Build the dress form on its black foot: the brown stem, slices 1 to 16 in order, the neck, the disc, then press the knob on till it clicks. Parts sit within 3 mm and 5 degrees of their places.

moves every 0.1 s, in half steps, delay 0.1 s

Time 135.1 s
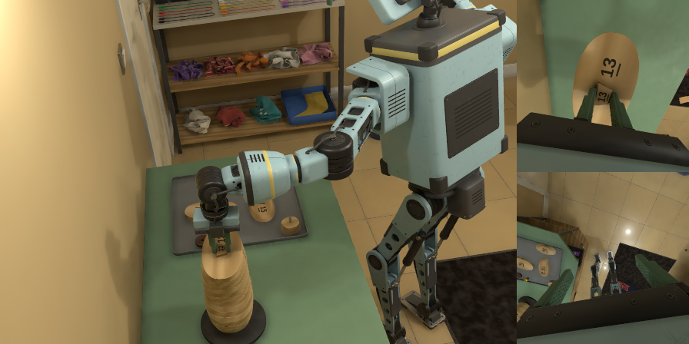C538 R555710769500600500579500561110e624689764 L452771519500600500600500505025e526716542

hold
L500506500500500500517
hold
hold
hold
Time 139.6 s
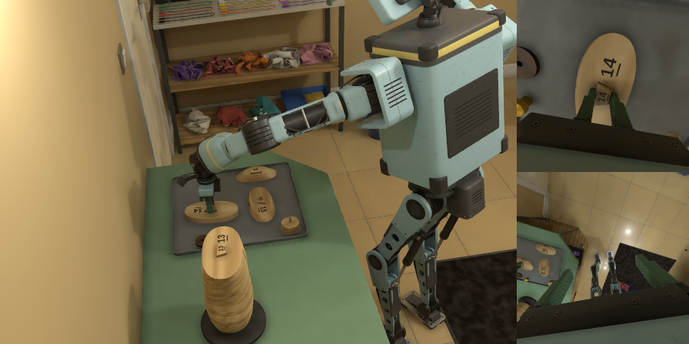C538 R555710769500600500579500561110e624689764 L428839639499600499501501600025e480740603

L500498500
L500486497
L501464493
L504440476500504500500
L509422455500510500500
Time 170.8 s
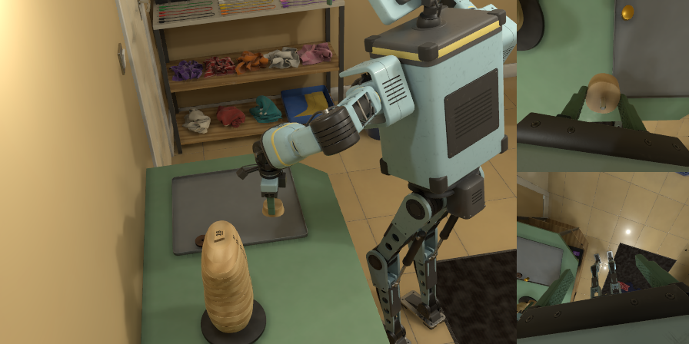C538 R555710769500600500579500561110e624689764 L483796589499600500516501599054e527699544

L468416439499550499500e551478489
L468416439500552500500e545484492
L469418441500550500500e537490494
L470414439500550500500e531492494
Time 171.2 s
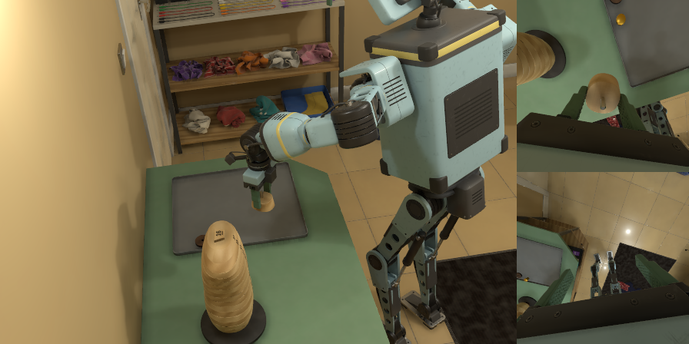C538 R555710769500600499579500561110e624689764 L476778576500600500550500586054e538694542

L469418438500550500500e521496496
L469420435499552501500e511498497
L466424432497552500500e503500500
L465428428499550499500
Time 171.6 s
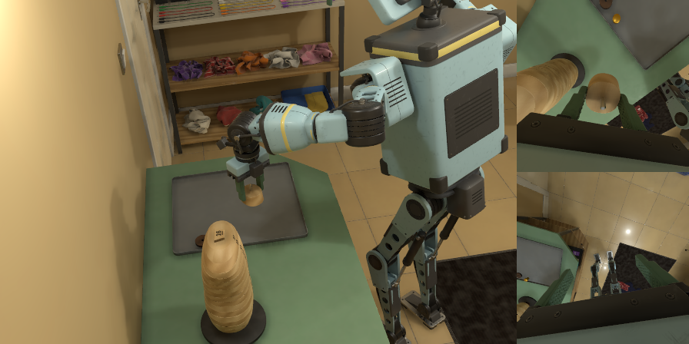C538 R555710769500600500579500561110e624689764 L470760562500600500578500562054e543693541

L462436422500550500500
L462444416500550500500
L459462411499548501500
L458478407499544501500
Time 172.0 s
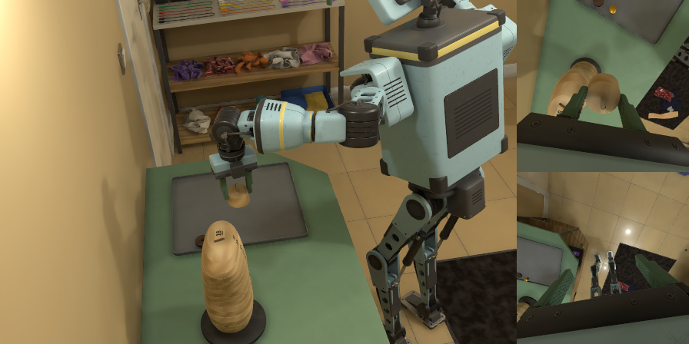C538 R555710769500600500579500561110e624689764 L463746545501600500595499530054e540694541

L456494402499536501500
L458508404497526500500
L466524421497514500500
L477532446
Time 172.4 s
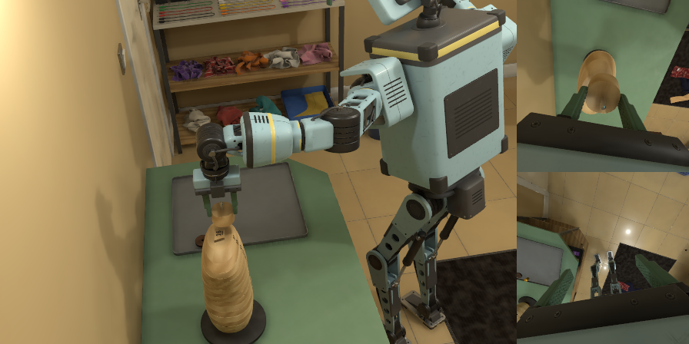C538 R555710769500600500579500561110e624689764 L454746525501600501600499507054e530698543

L489522472
hold
hold
L500500500
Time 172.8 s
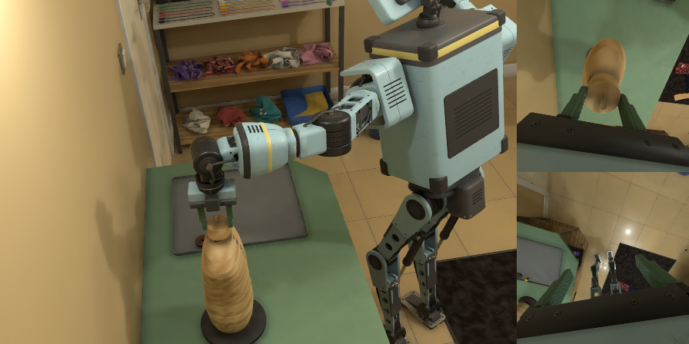C538 R555710769500600500579500561110e624689764 L452749520501600500600499506054e525701545

hold
L499506499
L499512499499500501500
L500512500
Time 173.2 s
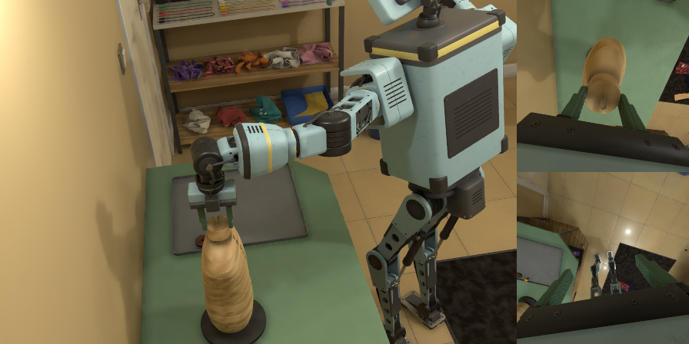C538 R555710769500600500579500561110e624689764 L452750519500600499600500506054e525701545

L500510500
L500510500
L499510501
L499508501
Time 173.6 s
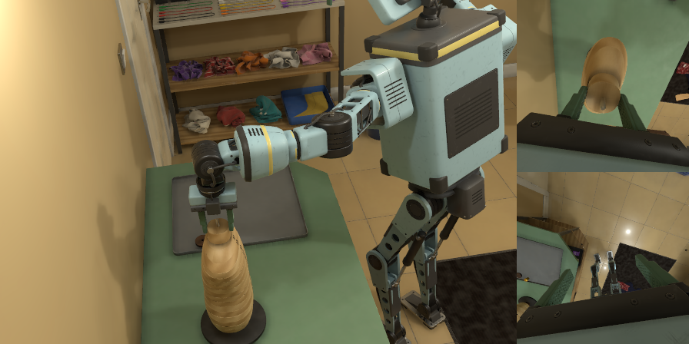C538 R555710769500600500579500561110e624689764 L452753520500600499600500506054e525702544

hold
hold
hold
L501502499
L501506499501500499500
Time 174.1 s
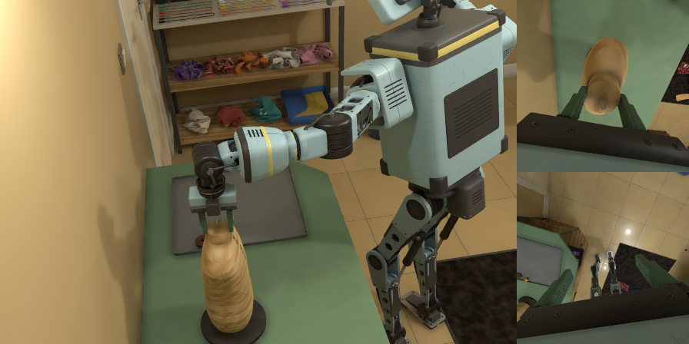C538 R555710769500600500579500561110e624689764 L452753520500600499600500506054e525702544

hold
hold
hold
L500502500500500500513
hold
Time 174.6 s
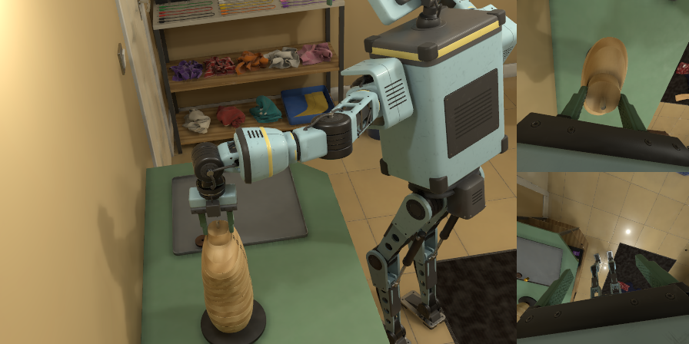C538 R555710769500600500579500561110e624689764 L452754519500600499600500506054e525703544

hold
hold
L500482500
L500452500
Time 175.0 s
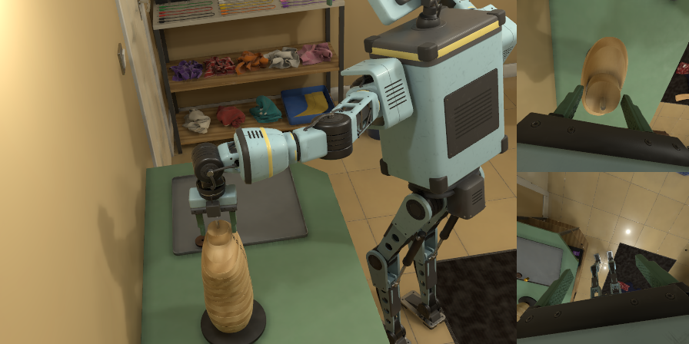C538 R555710769500600500579500561110e624689764 L452754519500600499600500506067e525703544

L494436514
L489440540
L480476565
L473522581
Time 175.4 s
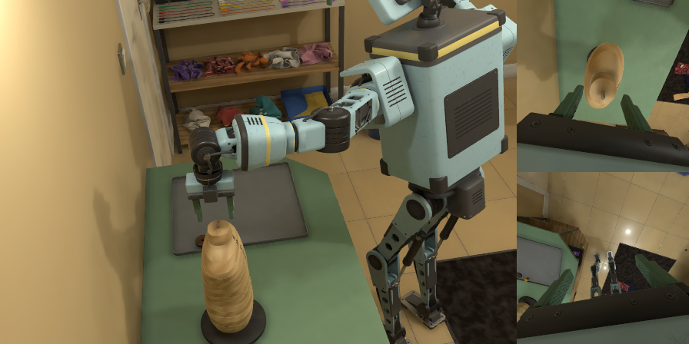C538 R555710769500600500579500561110e624689764 L451743523500600499600500506067e524698546

L470556586
L470570586e484514504
L472574582
L472576582
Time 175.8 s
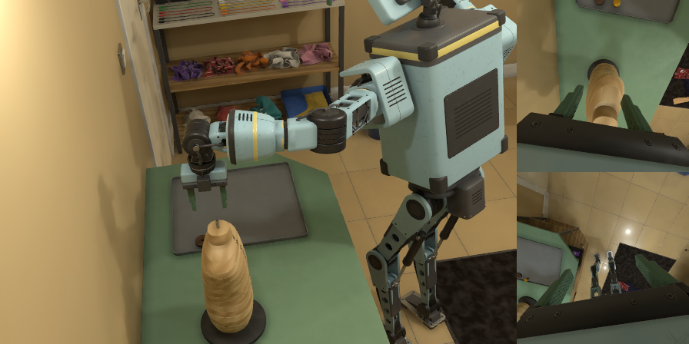C538 R555710769500600500579500561110e624689764 L445752541500600499600500506067e522700546

L473574581
L474574582
L472574582
L473574581
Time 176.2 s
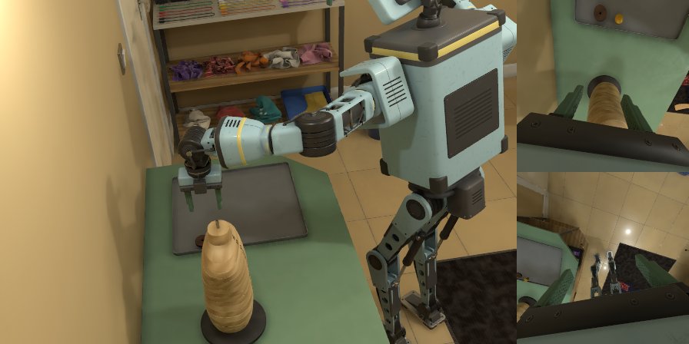C538 R555710769500600500579500561110e624689764 L439768558500600499600500506067e515705549

L473574581
L473572581
L474574579
L474576579
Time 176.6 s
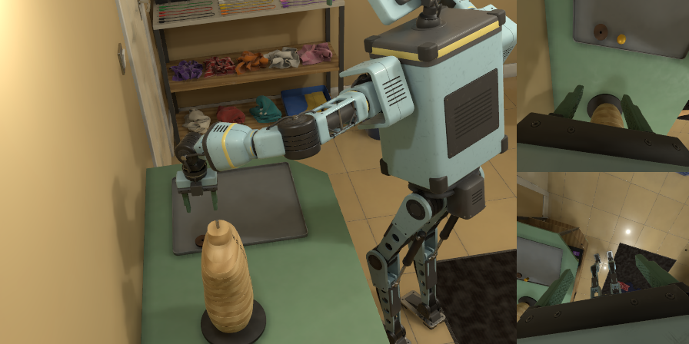C538 R555710769500600500579500561110e624689764 L432784576500600499600500506067e504710556

L474580576
L476584569
L479592564
L481598555
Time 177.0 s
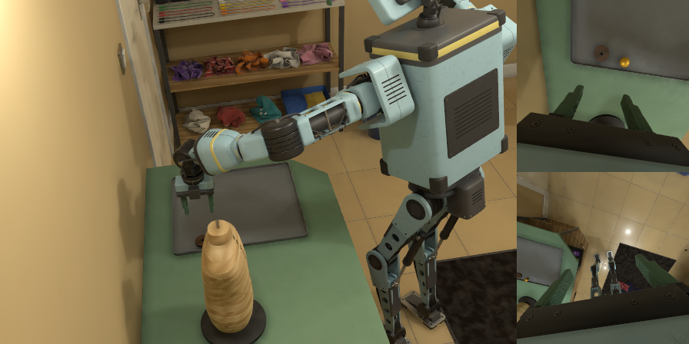C538 R555710769500600500579500561110e624689764 L427802592500600499600500506067e494719566

L484602544
L489604531
L493602521
L496590513
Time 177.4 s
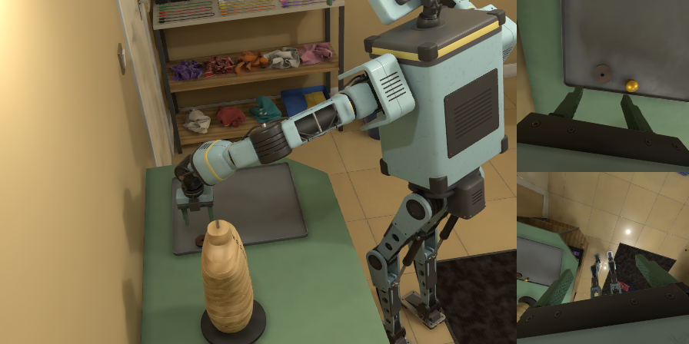C538 R555710769500600500579500561110e624689764 L423823601501600499600500506067e486730579

L499562504
L500528500
hold
hold
